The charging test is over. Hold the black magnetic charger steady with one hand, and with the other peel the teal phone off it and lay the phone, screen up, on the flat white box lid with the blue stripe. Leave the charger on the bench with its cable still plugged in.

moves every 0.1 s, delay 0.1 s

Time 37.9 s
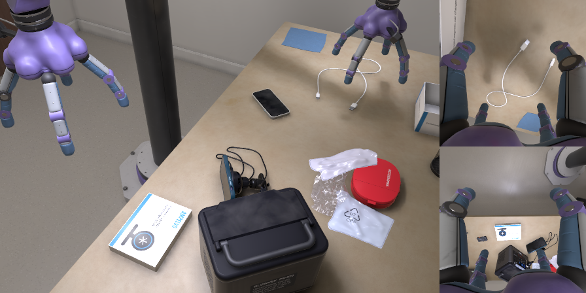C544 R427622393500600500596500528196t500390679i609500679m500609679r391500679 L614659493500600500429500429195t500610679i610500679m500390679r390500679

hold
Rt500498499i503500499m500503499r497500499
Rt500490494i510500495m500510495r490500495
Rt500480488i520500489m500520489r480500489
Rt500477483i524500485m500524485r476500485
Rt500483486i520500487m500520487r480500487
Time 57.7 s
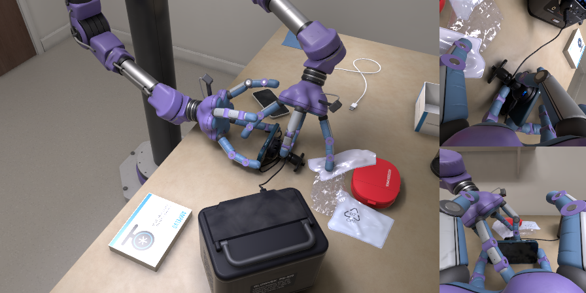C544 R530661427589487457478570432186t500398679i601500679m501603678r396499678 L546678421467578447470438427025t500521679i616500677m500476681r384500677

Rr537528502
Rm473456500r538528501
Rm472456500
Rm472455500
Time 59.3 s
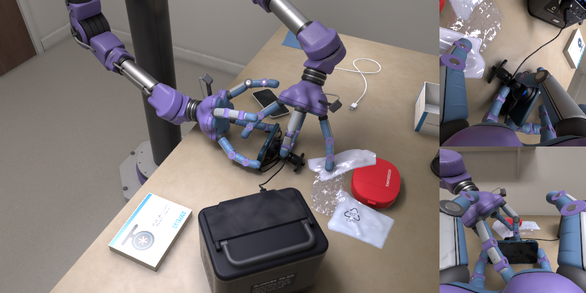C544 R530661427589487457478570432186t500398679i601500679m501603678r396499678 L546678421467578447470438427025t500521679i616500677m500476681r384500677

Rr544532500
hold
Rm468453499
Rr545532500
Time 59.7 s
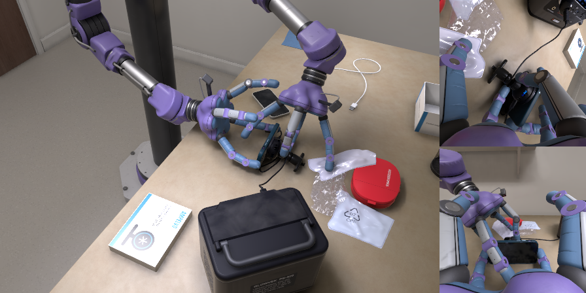C544 R530661427589487457478570432186t500398679i601500679m501603678r396499678 L546678421467578447470438427025t500521679i616500677m500476681r384500677

hold
R500500500500500500500m467452499r545533499
R500500501500501500500
R500500501500502500500r546533499
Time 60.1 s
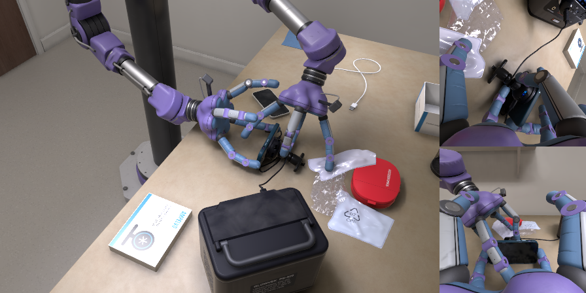C544 R530661427589487456477570432186t500398679i601500679m501603678r397499678 L546678421467578447470438427025t500521679i616500677m500476681r384500677

R499500502500503500500m466452499r546534499
R499500502500504500500
R499500502500504500500m466451499
R498500503500504500500
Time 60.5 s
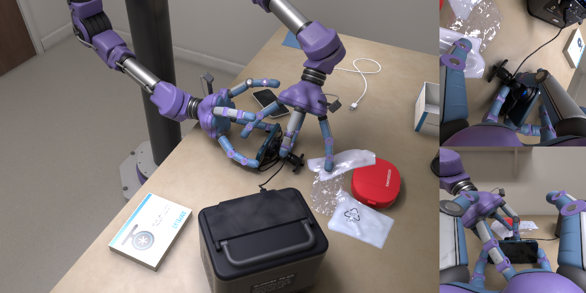C544 R530661427587486452474570433185t500398679i601500679m501603678r396499678 L545678421467578447470438427025t500521680i616500677m500476681r384500677

R497499503500505500500r547534499
R494499505499505501500
R489498508500505501500
R488497509500504500500
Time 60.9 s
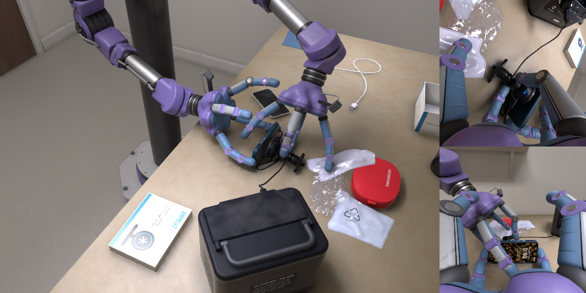C544 R527660429583486446470570435185t500398679i601500679m502603679r396499678 L546678421467578447470438427025t500521680i616500677m501476681r384500677

R490498508r548534499
R493498505
R496499503
R499499501
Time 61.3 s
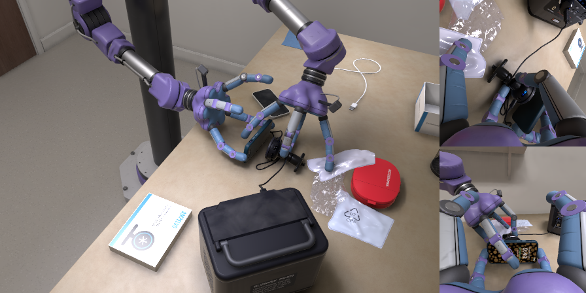C544 R524660431582486445468570436185t500398679i601500679m502603679r396499678 L546678421467578447470438427025t500521680i616500677m501476681r384500677

hold
Rr549534499
hold
hold
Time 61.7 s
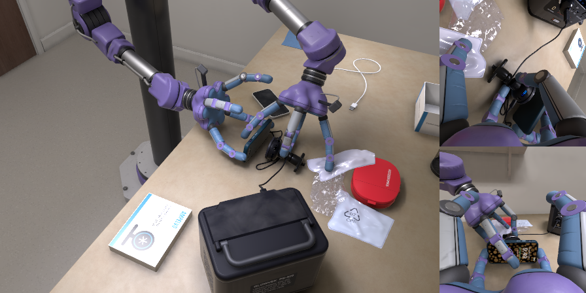C544 R524660432582486445469570436185t500398679i601500679m502603679r397499678 L546678421467578447470438427025t500521680i616500677m501476681r384500677

hold
hold
Rr550534499
hold
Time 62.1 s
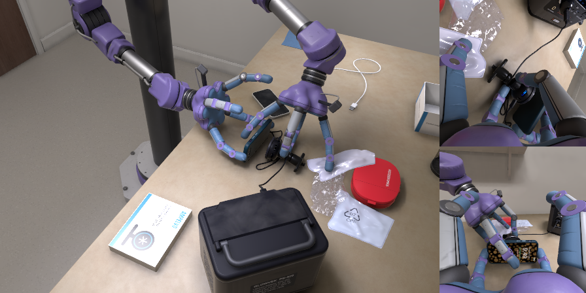C544 R524660432582486445469570436185t500398679i601500679m502603679r397499678 L546678421467578447470438427025t500521680i616500677m501476681r384500677

hold
hold
hold
hold
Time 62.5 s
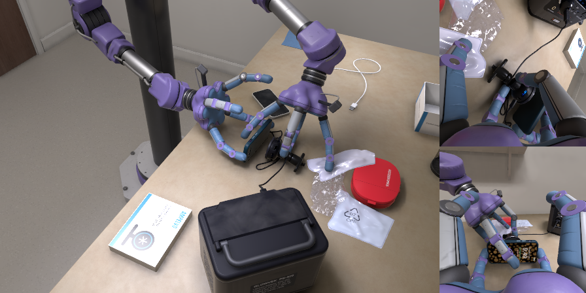C544 R524660431582486445469570436185t500398679i601500679m502603679r397498678 L546678421467578447470438427025t500521680i616500677m501476681r384500677

hold
hold
hold
hold
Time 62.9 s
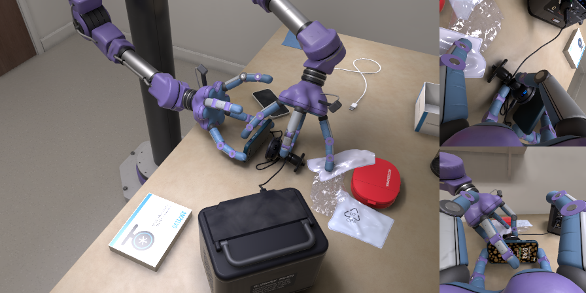C544 R524660431582486445469570436185t500398679i601500679m502603679r397498678 L546678421467578447470438427025t500521680i616500677m501476681r384500677

hold
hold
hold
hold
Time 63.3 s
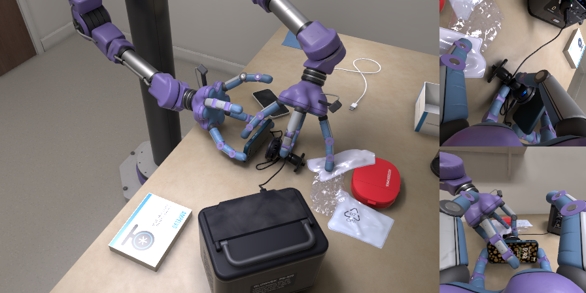C544 R524660431582486445469570436185t500398679i601500679m502603679r397498678 L546678421467578447470438427025t500521680i616500677m501476681r384500677

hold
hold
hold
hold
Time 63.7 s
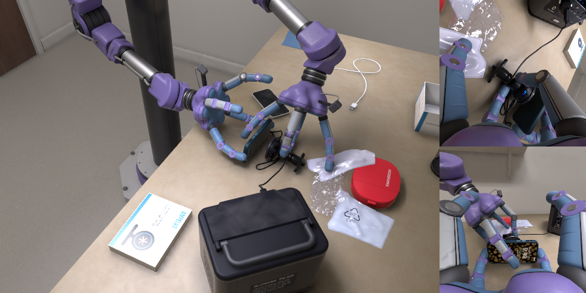C544 R524660431582486445469570436185t500398679i601500679m502603679r397498678 L546678421467578447470438427025t500521680i616500677m501476681r384500677

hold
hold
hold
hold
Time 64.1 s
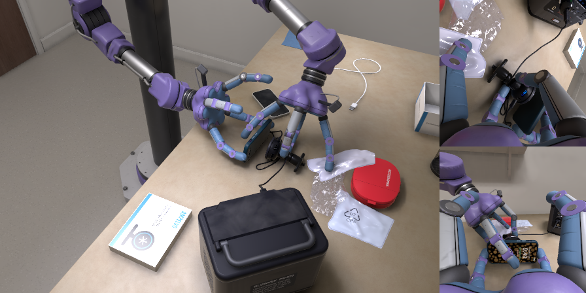C544 R524660431582486445469570436185t500398679i601500679m502603679r397498678 L546678421467578447470438427025t500521680i616500677m501476681r384500677

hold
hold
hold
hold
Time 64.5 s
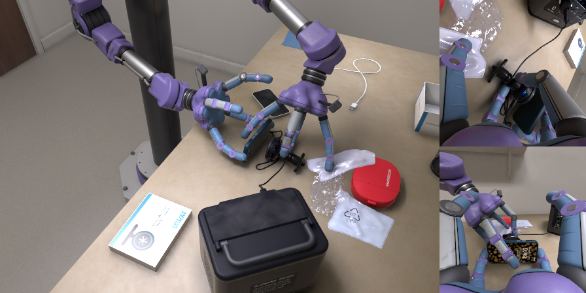C544 R524660431582486445469570436185t500398679i601500679m502603679r397498678 L546678421467578447470438427025t500521680i616500677m501476681r384500677

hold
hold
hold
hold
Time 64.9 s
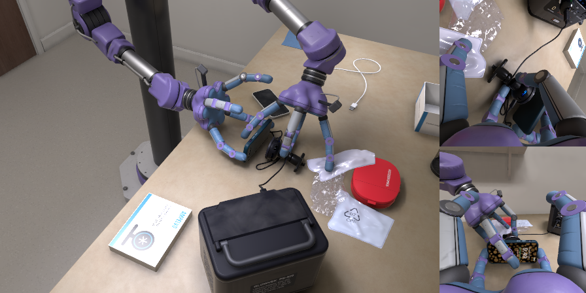C544 R524660431582486445469570436185t500398679i601500679m502603679r397498678 L546678421467578447470438427025t500521680i616500677m501476681r384500677

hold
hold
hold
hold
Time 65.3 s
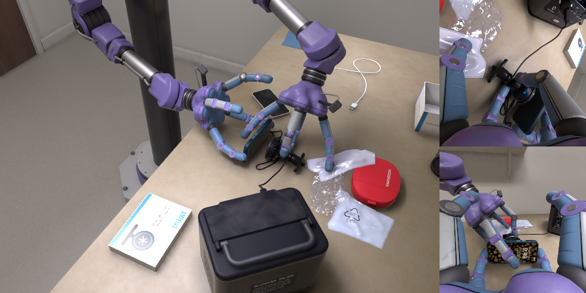C544 R524660431582486445469570436185t500398679i601500679m502603679r397498678 L546678421467578447470438427025t500521680i616500677m501476681r384500677

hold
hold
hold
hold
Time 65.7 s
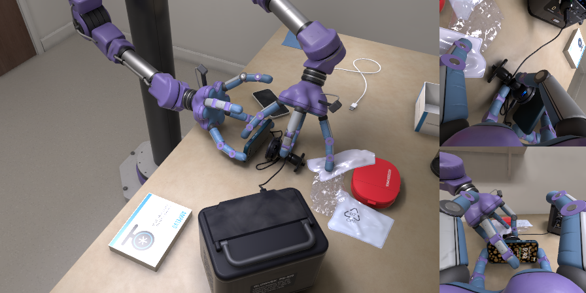C544 R524660431582486445469570436185t500398679i601500679m502603679r397498678 L546678421467578447470438427025t500521680i616500677m501476681r384500677

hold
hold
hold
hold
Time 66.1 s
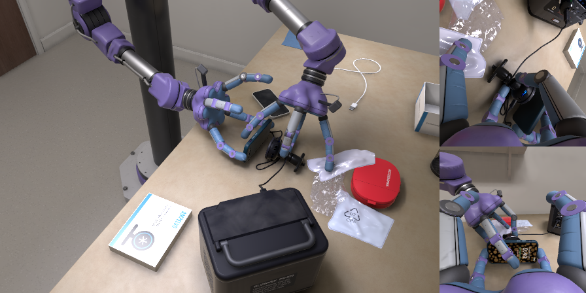C544 R524660431582486445469570436185t500398679i601500679m502603679r397498678 L546678421467578447470438427025t500521680i616500677m501476681r384500677

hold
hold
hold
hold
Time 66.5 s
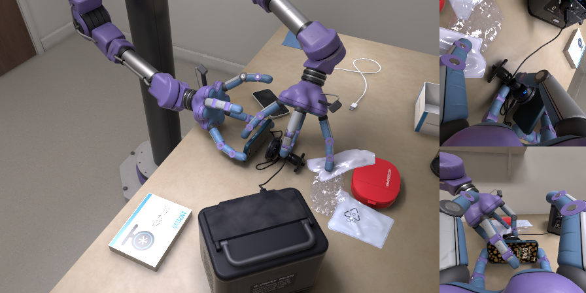C544 R524660431582486445469570436185t500398679i601500679m502603679r397498678 L546678421467578447470438427025t500521680i616500677m501476681r384500677

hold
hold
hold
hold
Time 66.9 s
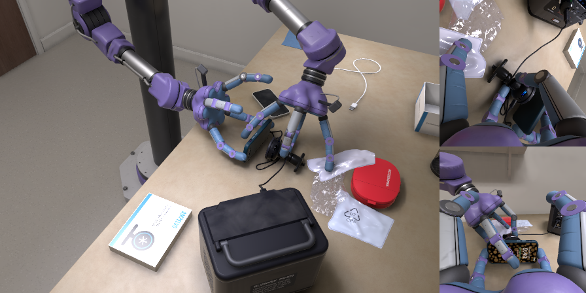C544 R524660431582486445469570436185t500398679i601500679m502603679r397498678 L546678421467578447470438427025t500521680i616500677m501476681r384500677

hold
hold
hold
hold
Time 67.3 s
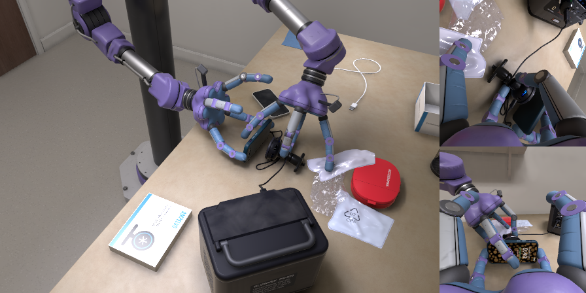C544 R524660431582486445469570436185t500398679i601500679m502603679r397498678 L546678421467578447470438427025t500521680i616500677m501476681r384500677

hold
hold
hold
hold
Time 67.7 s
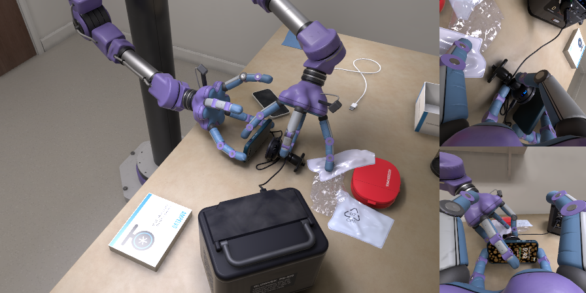C544 R524660431582486445469570436185t500398679i601500679m502603679r397498678 L546678421467578447470438427025t500521680i616500677m501476681r384500677

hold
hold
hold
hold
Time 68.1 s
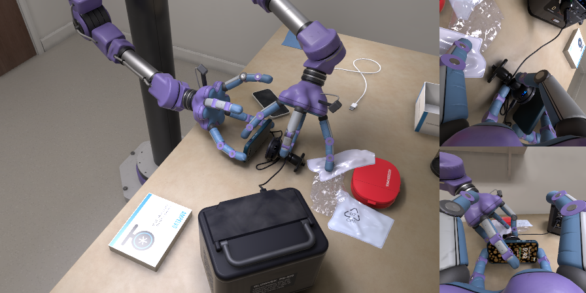C544 R524660431582486445469570436185t500398679i601500679m502603679r397498678 L546678421467578447470438427025t500521680i616500677m501476681r384500677

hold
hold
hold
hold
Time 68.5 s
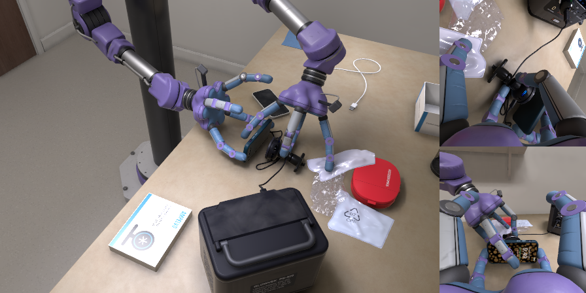C544 R524660431582486445469570436185t500398679i601500679m502603679r397498678 L546678421467578447470438427025t500521680i616500677m501476681r384500677

Lt500491494i509500496m499517490r491500496
Lt500503498i517500491m499502496r483500491
Lt500511499i523500487m499492498r477500487
Lt500511500m499490499
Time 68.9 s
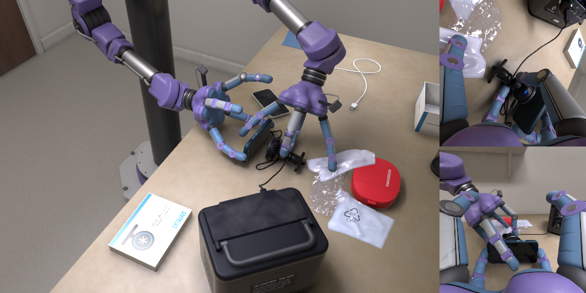C544 R524660431582486445469570436185t500398679i601500679m502603679r397498678 L546678421467578447470438427028t500524679i627500672m500476679r373500672

Li515500489m500489500r485500489
Lt500503500i509500492m500495500r491500492
hold
L500499501t500499500m500501501
